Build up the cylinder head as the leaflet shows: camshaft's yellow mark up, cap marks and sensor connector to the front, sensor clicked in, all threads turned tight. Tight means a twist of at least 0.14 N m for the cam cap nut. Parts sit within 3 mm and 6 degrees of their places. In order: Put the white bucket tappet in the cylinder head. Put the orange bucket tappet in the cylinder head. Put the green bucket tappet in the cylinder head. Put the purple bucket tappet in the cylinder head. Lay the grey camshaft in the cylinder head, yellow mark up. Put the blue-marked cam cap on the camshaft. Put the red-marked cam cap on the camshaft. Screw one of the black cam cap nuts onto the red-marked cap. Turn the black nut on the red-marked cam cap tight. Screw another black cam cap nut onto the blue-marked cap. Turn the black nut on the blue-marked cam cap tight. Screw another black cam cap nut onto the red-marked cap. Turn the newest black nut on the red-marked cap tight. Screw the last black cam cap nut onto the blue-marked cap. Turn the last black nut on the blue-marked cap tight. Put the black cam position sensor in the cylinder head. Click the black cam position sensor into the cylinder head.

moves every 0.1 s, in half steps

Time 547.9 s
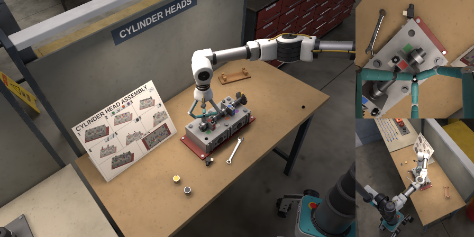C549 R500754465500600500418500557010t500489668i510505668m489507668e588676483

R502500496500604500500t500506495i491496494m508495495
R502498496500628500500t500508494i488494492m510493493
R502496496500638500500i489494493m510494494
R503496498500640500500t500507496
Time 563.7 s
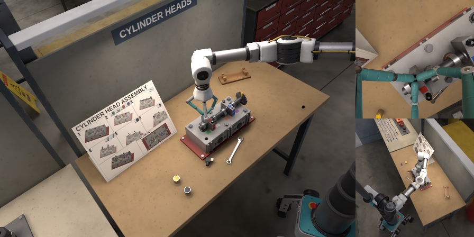C549 R500753466501600500586499449007t500492665i509505667m490506667e588678482

R501498493500646500500
R501498493500646500500t500516490i474486480
R499498494500644500500e497510490
R500498496502640499500
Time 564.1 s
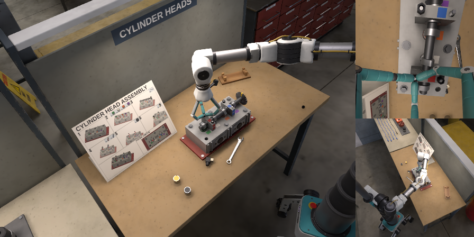C549 R500754466500600499515499401007t500492665i509505667m490505667e589679482

R500498496500624500500
R500498496500602500500
R500498496500578500500
R500498496500562500500
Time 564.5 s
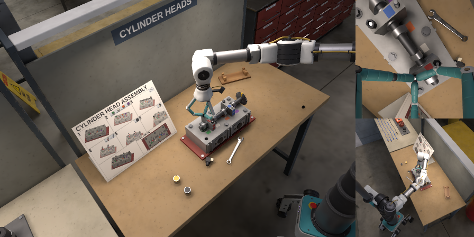C549 R500754466500600499452499412007t500492665i509505667m490506667e589680482

R500498496500548500500t500516491i474487480m528487478
R500498496500536500500
R500498496500522500500
R500498496502512499500
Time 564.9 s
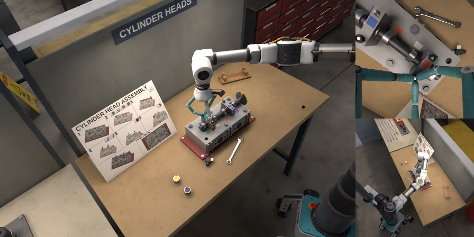C549 R500753466500600499432499426007t500492665i510505667m491506667e589680482

hold
hold
Rt500516491i472488479
Rt500512494i478491485m521489484
R502496495501492502500t500504498i492496496m508496495
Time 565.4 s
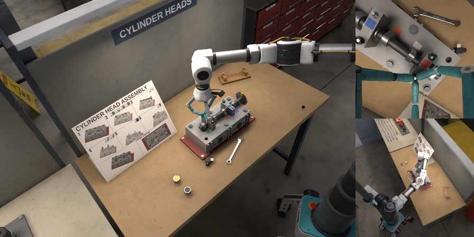C549 R500753466500600500431500428007t500492665i510505667m491507667e588680481

R502496495501486502500t500499500i500500501m500500501
R502498495500486500500t500499500i501501500m499501500
R502498496500492500500t500498500i502501500m498502500
Rt500497500i503502500m497502500
